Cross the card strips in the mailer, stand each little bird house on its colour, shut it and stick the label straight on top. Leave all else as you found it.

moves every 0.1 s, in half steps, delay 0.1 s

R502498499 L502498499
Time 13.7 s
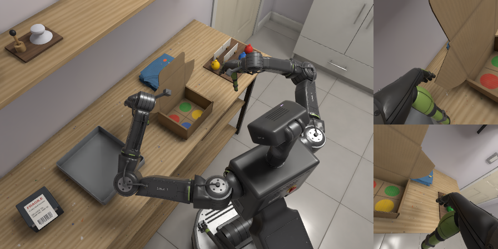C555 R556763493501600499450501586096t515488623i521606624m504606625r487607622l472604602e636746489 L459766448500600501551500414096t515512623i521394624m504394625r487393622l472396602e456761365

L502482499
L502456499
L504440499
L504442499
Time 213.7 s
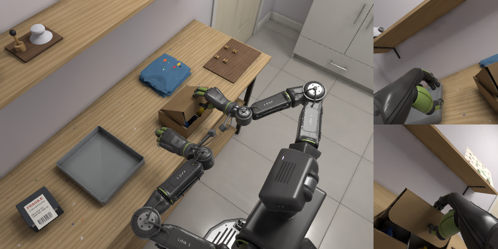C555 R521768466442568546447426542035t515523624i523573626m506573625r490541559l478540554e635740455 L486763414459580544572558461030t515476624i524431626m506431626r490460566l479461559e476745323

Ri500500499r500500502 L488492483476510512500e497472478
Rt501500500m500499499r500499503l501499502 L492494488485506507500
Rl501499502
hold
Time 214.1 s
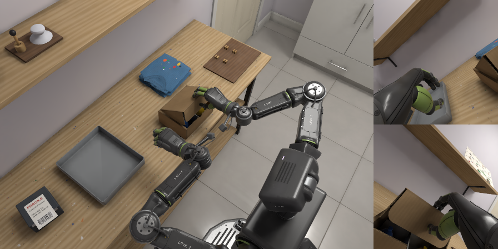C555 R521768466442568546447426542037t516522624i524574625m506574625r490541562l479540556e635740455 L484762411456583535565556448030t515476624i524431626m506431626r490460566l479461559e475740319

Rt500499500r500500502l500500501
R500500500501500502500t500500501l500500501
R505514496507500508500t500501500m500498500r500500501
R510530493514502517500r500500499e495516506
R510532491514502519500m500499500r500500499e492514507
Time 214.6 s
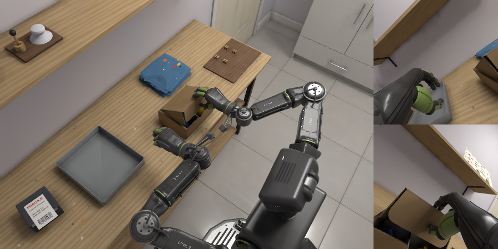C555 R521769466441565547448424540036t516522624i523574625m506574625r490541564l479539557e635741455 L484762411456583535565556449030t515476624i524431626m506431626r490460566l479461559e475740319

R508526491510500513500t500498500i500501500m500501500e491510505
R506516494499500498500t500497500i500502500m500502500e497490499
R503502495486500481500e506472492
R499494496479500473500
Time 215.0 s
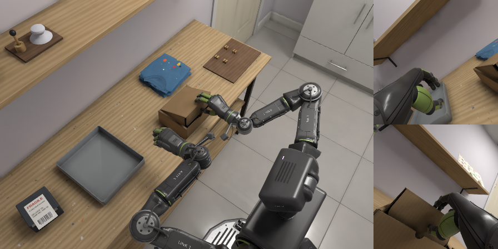C555 R523775465436558551454419536039t516521624i524575625m506575625r490541563l479539557e634742456 L484762411456583535565556449030t515476624i524431626m506431626r490460566l479461559e475740319

R499492496478500471500
R501494497477500472500
R501496496477500472500
R503500495477500472500
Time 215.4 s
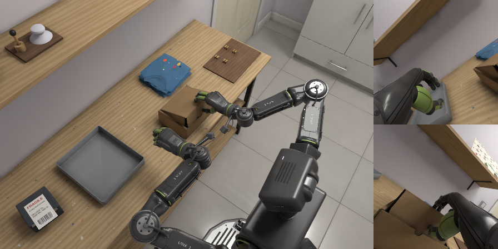C555 R524775464451578539439437548042t516520624i524577625m506577625r490541563l479539557e635734453 L484762411456583535565556449030t515476624i524431626m506431626r490460566l479461559e475740319

R504506492477500472500m500499499
R506516492483500478500
R506526492489500485500m500498499
R505520494m500497500
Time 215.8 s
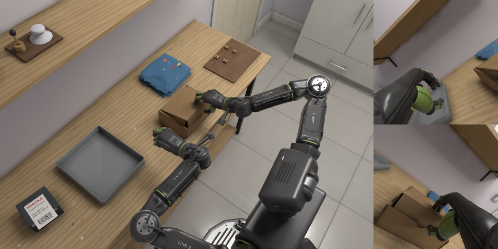C555 R525777463467591526429458557043t516520624i523577625m506578625r490541563l479539557e633725450 L484762411456583535565556449030t515476624i524431626m506431626r490460566l479461559e475740319

R503506495497500499500
Rm500497500
Ri500498500m500496500
hold
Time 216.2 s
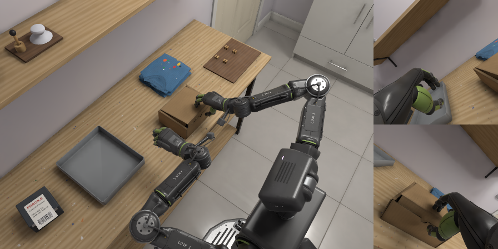C555 R526779463470592524428462558043t516520624i523576625m506578625r490541563l479539557e632725450 L484762411456583535565556449030t515476624i524431626m506431626r490460566l479461559e475740319

R499502498m500495499
R501508497
R501510497
R503510495
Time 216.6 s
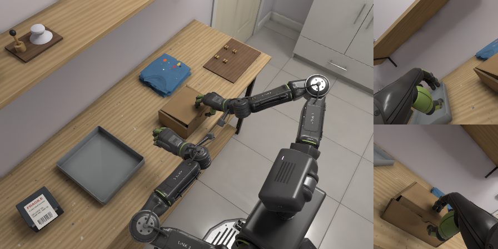C555 R526781462470592524428462558041t516520624i523575625m506576625r490541563l479539557e632726451 L484762411456583535565556449030t515476624i524431626m506431626r490460566l479461559e475740319

R503510495
R501510497
R501510497
R501508497
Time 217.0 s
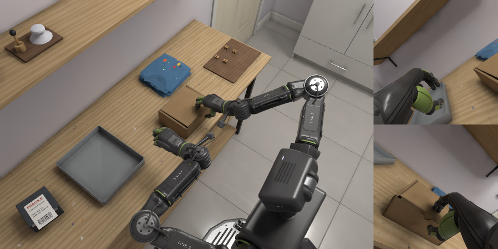C555 R526783462470592524428462558040t516520624i523575625m506575625r490541563l479539557e632727451 L484762411456583535565556449030t515476624i524431626m506431626r490460566l479461559e475740319

R501510497
R501510497
R501510497m499498500
R499510498m499499500
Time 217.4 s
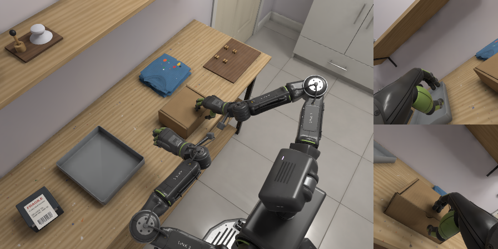C555 R527786462470592524428462558040t516520624i523575625m506575624r490541563l479539557e631728452 L484762411456583535565556449030t515476624i524431626m506431626r490460566l479461559e475740319

R499512498
R499498498500500500500m500499501
hold
R500498500499500498500m500499501
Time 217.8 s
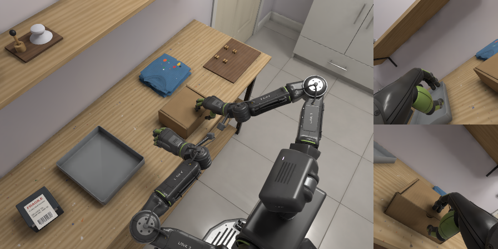C555 R526786462469592524428461557040t516520624i523575625m506575625r490541563l479539557e631728452 L484762411456583535565556449030t515476624i524431626m506431626r490460566l479461559e475740319

Rm500501501
hold
hold
R513482502m500501501
R527462506499500498500
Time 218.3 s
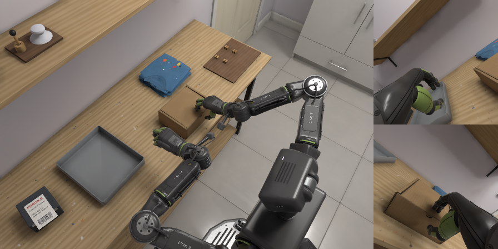C555 R527786462470592524428461557040t516520624i523575625m506575625r490541563l479539557e631728452 L484762411456583535565556449030t515476624i524431626m506431626r490460566l479461559e475740319

R540440508t500499500i500501500m500501500r500500501
R552428511t500498500r500500502l500500501
R556424512
R554422512i500501501r500500502l500500502
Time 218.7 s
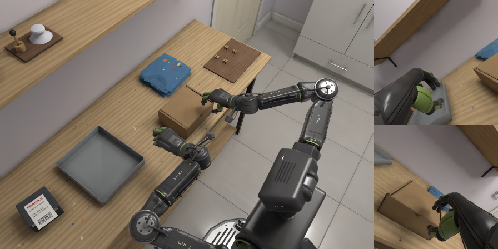C555 R535774465470592524428462557042t516519624i523575625m506576626r490541564l479539558e643730449 L484762411456583535565556449030t515476624i524431626m506431626r490460566l479461559e475740319

R552424513
R550430512
R538444509
R527460506500500500500
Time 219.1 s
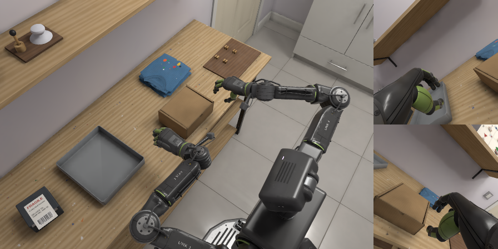C555 R547758468470592524428462557043t515518624i524576626m506576625r490541566l478539560e655737445 L484762411456583535565556449030t515476624i524431626m506431626r490460566l479461559e475740319

R513480502
R504492499
hold
hold
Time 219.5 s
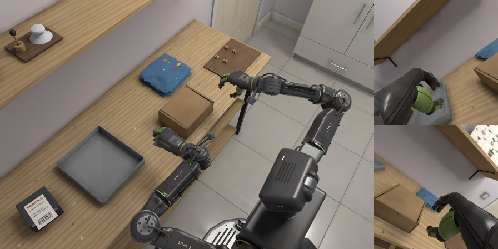C555 R550753469470592524428462558043t515518624i523576626m506576625r490541566l478539560e657739445 L484762411456583535565556449030t515476624i524431626m506431626r490460566l479461559e475740319

hold
R502498499
R505500503500502500500
R508500506498504501500
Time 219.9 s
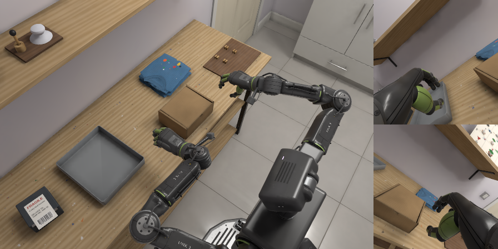C555 R551753469470592524428462558043t515518624i523576626m506576625r490541566l478539560e657739445 L484762411456583535565556449030t515476624i524431626m506431626r490460566l479461559e475740319

R511500509499504503500
R514500512497506503500e508518500
R517502514497508503500e510516497
R517504516497508503500e508524500
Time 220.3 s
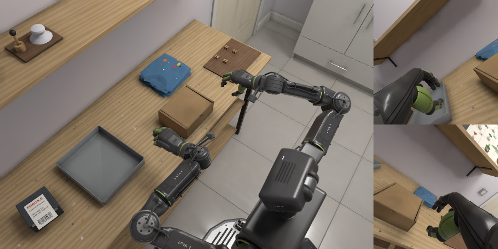C555 R554754472469592523431462562043t515518624i523576626m506576625r490541566l478539560e658743445 L484762411456583535565556449030t515476624i524431626m506431626r490460566l479461559e475740319

R517508516495508504500e506528500
R516508518493508504500e507534502
R514510517494508506500e501536504
R509512514494508506500e498538507
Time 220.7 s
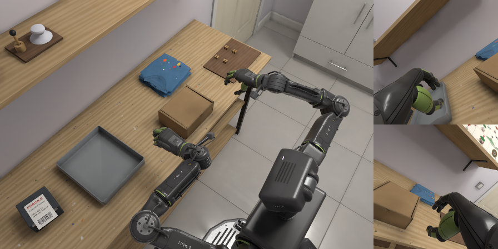C555 R557756476467592521436462567043t515518624i523576626m506576625r490541566l478539560e659749445 L484762411456583535565556449030t515476624i524431626m506431626r490460566l479461559e475740319

R502514508491506505500
R497514505491504505500e487538510
R490514503493502504500e481538514
R480512498494500502500
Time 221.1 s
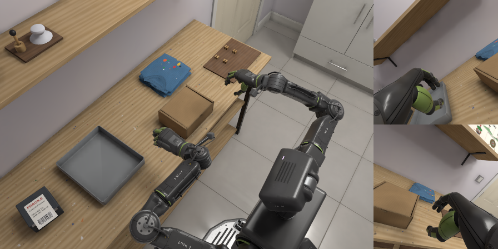C555 R558760479464592516441464572043t515518624i523576626m506576625r490541566l478539560e658757447 L484762411456583535565556449030t515476624i524431626m506431626r490460566l479461559e475740319

R472508492494498502500e464528520
R465504488e464524520
R462502485498496501500e458516519
R458496480500494500500e458512519
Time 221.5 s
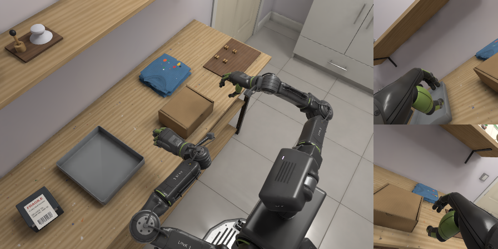C555 R551762477463592512440466573043t515518624i523576626m506576625r490541566l478539560e651764451 L484762411456583535565556449030t515476624i524431626m506431626r490460566l479461559e475740319

R455492476502492499500e453504519
R456488472503492497500e455496518
R458484471505492496500e455488516
R458482471507492496500e452484515
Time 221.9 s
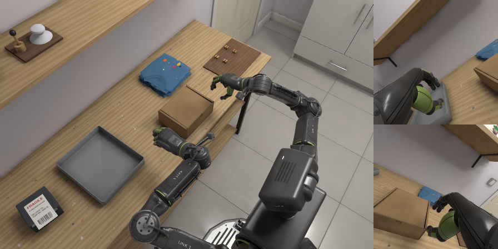C555 R541761472464593512436466569043t515518624i523576626m506576625r490541566l478539560e640765455 L484762411456583535565556449030t515476624i524431626m506431626r490460566l479461559e475740319

R461480470510494497500e454482512
R464478471511494496500e459480511
R469478474511494495500e465476509
R474478477509496495500e471474507
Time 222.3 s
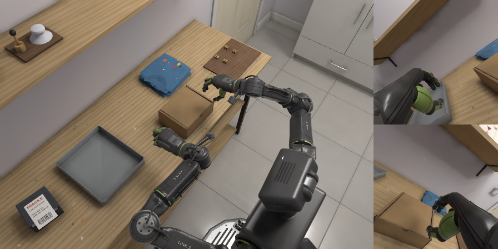C555 R533757467467593516431464563043t515518624i523576626m506576625r490541566l478539560e630762458 L484762411456583535565556449030t515476624i524431626m506431626r490460566l479461559e475740319

R479480479510496497500e476476503 Le499498498
R483482480510498497500e480478502
R486484483508498498500e482484502
R490486488506498498500e485486500
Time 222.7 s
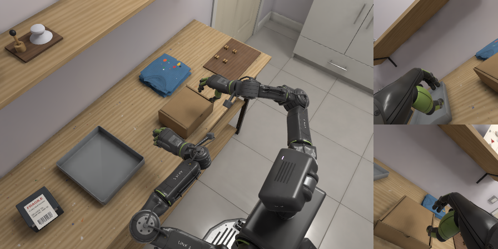C555 R528753463469592522429462559043t515518624i523576626m506576625r490541566l478539560e624756459 L484762411456583535565556449030t515476624i524431626m506431626r490460566l479461559e475740319

R493490492e492490500
R498494494502500499500
hold
hold
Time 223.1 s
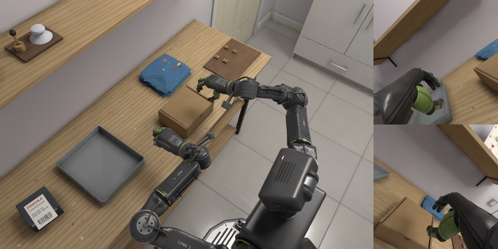C555 R527752462470592524428461558043t515518624i523576626m506576625r490541566l478539560e622754459 L484762411456583535565556449030t515476624i524431626m506431626r490460566l479461559e475739319

hold
R499496496 B500498500
B503489500
B507475500
B510462501
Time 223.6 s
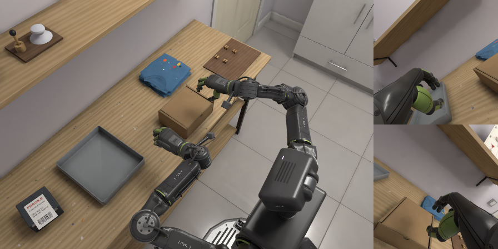C555 R527751463470592524428461557043t515518624i523576626m506576625r490541566l478539560e623754461 L484762412456583535565556449030t515476624i524431626m506431626r490460566l479461559e476739321

B512455501
B512454501
B510461500
B506474500
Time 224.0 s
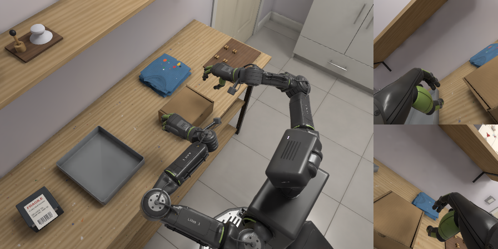C555 R535752482470592523428462558043t516518624i523576626m506576625r490541566l478539560e630754479 L492762431456583535565556449030t515476624i524431626m506431626r490460566l479461559e483739338

hold
hold
hold
hold
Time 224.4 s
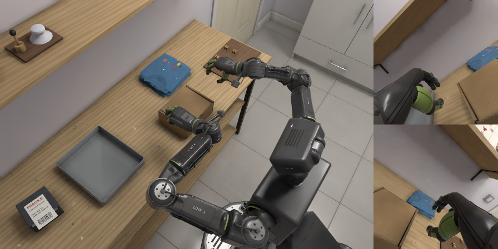C555 R537752487469592524428461557043t516518624i523576626m506576625r490541566l478539560e631754485 L494762436456583535565556449030t515476624i524431626m506431626r490460566l479461559e486740343

hold
hold
hold
hold
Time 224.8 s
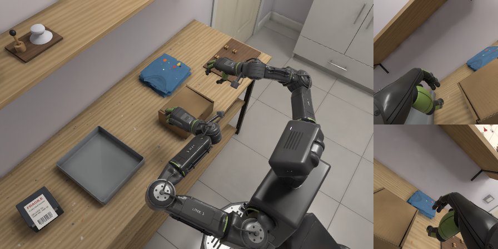C555 R537752488470592523428462558043t516518624i523576626m506576625r490541566l478539560e632754485 L494762437456583535565556449030t515476624i524431626m506431626r490460566l479461559e486739344

hold
hold
R495500504499488496500t499504501i500494500m500495500 L481500481
R488502510499476490500 L461502462500502500500
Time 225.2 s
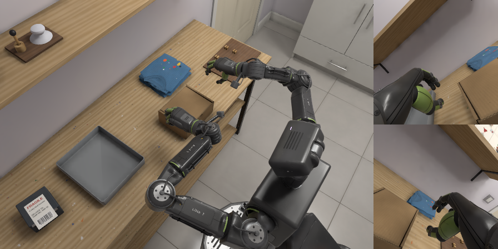C555 R537752487470592524428461557043t516518624i523576626m506576625r490541566l478539560e632754485 L494762436456583535565556449030t515476624i524431626m506431626r490460566l479461559e486739344

R485502511498470486500t500504501m500495500 L442506443500504500500
R485502511498468486500t500504499i500497499m500498499 L430508432e480514403
R485504513498468486500t500502500i500499500m501499500 L427508426500504500500
R485504513498468488500 L427506426
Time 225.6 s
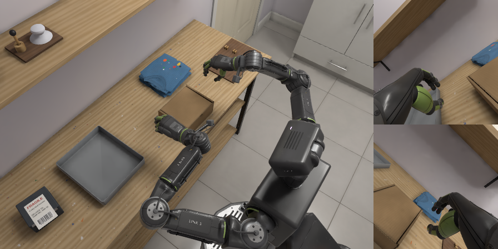C555 R534753490474595516414470541033t515522625i523570626m506571625r490541566l478539560e631754485 L482764425457583535564556448030t515476624i524431626m506431626r490460566l479461559e482743327

R485504513498468488500i500501500 L425508427500504500500
R485502513498468488500 L425506429e510516396
R485502513498468486500 L425508429500502500500
R485504513500468485500 L425506429500504500500
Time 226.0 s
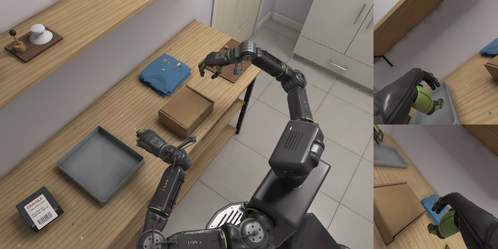C555 R531755493481598508404480519032t515523625i523570625m507571625r490541566l478539560e626754485 L465765410458583537563556446030t515476624i524431626m506431626r490460566l479461559e482747304

R486506515500468485500 L425508427
R485506513498468486500 L425506427500502500500
R485504513498468486500 L427508428500504500500
R485504513498468488500 L427508428500504500500e529506445
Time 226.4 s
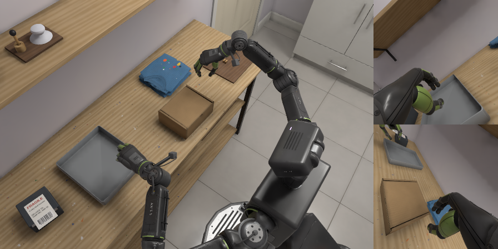C555 R528756497491600503401491495032t515523625i523570625m507571625r490541566l478539560e616752485 L448767394459583538562556444030t515476624i524431626m506431626r490460566l479461559e487752286

R487504510499472490500 L425506429e527502452
R488504510499478490500 L425506429500502500500
R494502506500486494500 L427508428500504500500
L427508428500504500500
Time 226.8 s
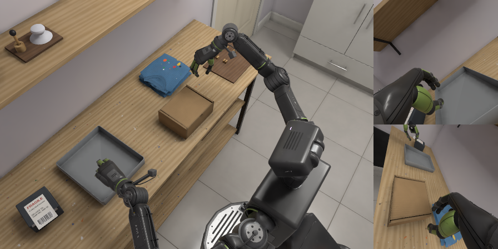C555 R525757499499600500403499474032t515523625i523570625m507571625r490541566l478539560e605748482 L431769379460583539560556443030t515476624i524431626m506431626r490460566l479461559e492753275

L428506430
L428506430499504503500
L428508430498504501500
R503498501 L428508430500504500500
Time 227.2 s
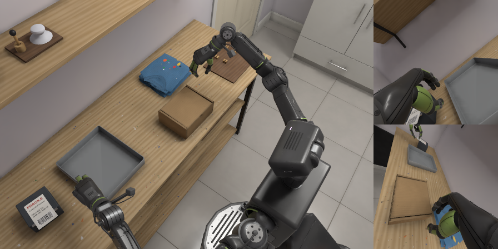C555 R524758499500600500404500472032t515523625i523570625m507571625r490541566l478539560e603748482 L414771363461583540558556441030t515476624i524431626m506431626r490460566l479461559e495754271

L429506432
L428506430
L429506432499504503500
L432504435
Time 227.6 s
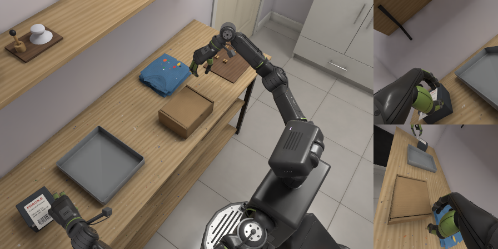C555 R524758500500600500404500472032t515523625i523570625m507571625r490541566l478539560e603748482 L397774347462583541558556441030t515476624i524431626m506431626r490460566l479461559e493756274

Re500498500 L446502448500502500500e473500548
L463502463
L483498480
L498498494499500503500
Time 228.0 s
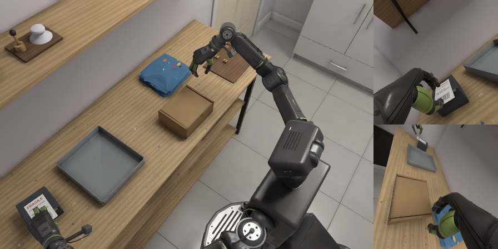C555 R524758500500600500404500472032t515523625i523570625m507571625r490541566l478539560e604748482 L385775336463583542556556439030t515476624i524431626m506431626r490460566l479461559e487757284

hold
L502496499
hold
hold
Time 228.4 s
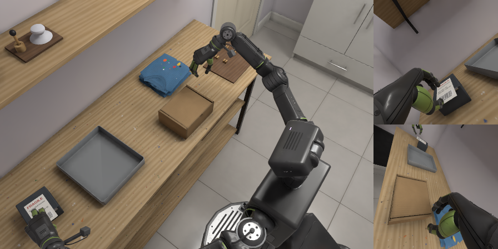C555 R525758499500600500404500472032t515523625i523570625m507571625r490541566l478539560e604748482 L384775335462583541556556439030t515476624i524431626m506431626r490460566l479461559e487758285

hold
hold
R504498501 L505496503
hold
L504496501
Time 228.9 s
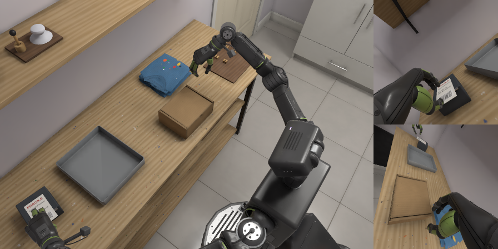C555 R525758500500600500404500472032t515523625i523570625m507571625r490541566l478539560e604748482 L384775336462583541556556439030t515476624i524431626m506431626r490460566l479461559e487758285

R504498501
hold
hold
L504514499500498500500t500499500m500501500
L506534498
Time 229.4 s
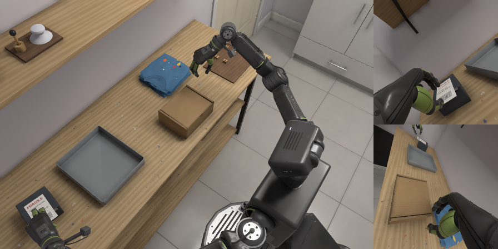C555 R525758500500600500404500472032t515523625i523570625m507571625r490541566l478539560e604748482 L384775336462583541556556439030t515475624i524431626m506431626r490460566l479461559e487757284

L504538501500498500500
L502532506500496500500
L493516513
L488502516
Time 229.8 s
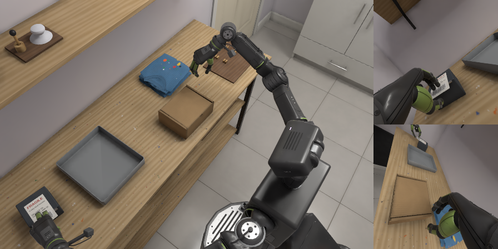C555 R525758500500600500404500472032t515523625i523570625m507571625r490541566l478539560e604748482 L384784336461583540558556440028t515475624i524431626m506432626r490460566l479461559e488761283

L492496513
L499496504500500500500
hold
Lt500496500i500506500m500506500
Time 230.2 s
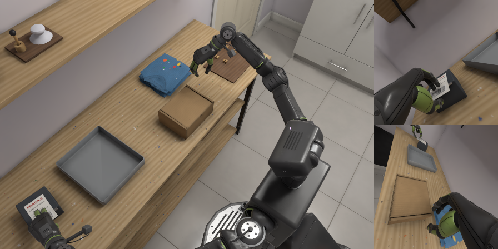C555 R525758500500600500404500472032t515523625i523570625m507571625r490541566l478539560e604748482 L382784338461583540558556441028t515475624i524431626m506432626r490460566l479461559e486761287

hold
R503500501 Lt500496500m500506500
Lt500496500i499506500m500506500
Lt500496500i500506500m500506500
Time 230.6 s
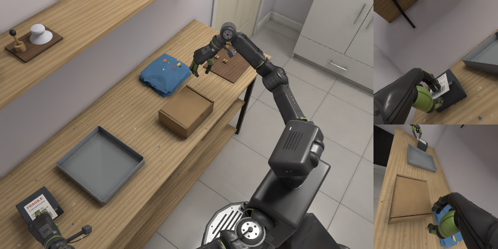C555 R525758500500600500404500472032t515523625i523570625m507571625r490541566l478539560e604748482 L382784338461583540558556441018t515471624i524437626m506438626r490460566l479461559e486761286

Li500506500m500506500
Lt500496500i500506499m500506499
Lt500495500i500506500m500501499
Lt500499500i500506500
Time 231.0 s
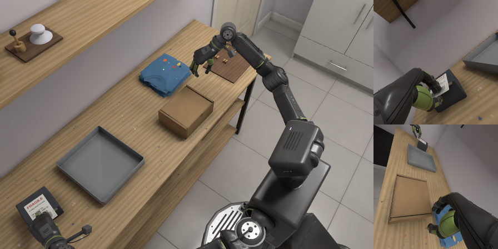C555 R525758500500600500404500472032t515523625i523570625m507571625r490541566l478539560e604748482 L382784338461583540558556441010t515468625i524444625m507443626r490460566l479461559e486761286

Lt500498499i500503500m500502499
Lt501488496i498504497m499507497r500500499l500500499
Lt501484495i498504497m499508497r500500497l500500498
Lt501490498i499502499m500504499l501500497
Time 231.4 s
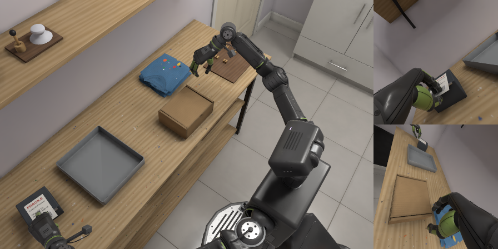C555 R525758500500600500404500472032t515523625i523570625m507571625r490541566l478539560e604748482 L383783338461583540558556441007t515468624i524447625m506444625r490460565l478461559e486761286

Lt501492498l501499498
Lt501493498i499503499m500505498r500499498
Lt500491497m499506497l500499499
hold
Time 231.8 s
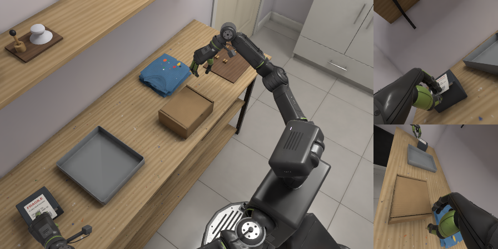C555 R525758500500600500404500472032t515523625i523570625m507571625r490541566l478539560e604748482 L383783338461583541558556441005t516466624i523447625m507444625r490459562l479460556e486761286

L503500501t501488496i499504498m499507497r500500499l500500499
L502492499
L505482496t502487496i499505498m500508497r500500498l500500499
L507472496
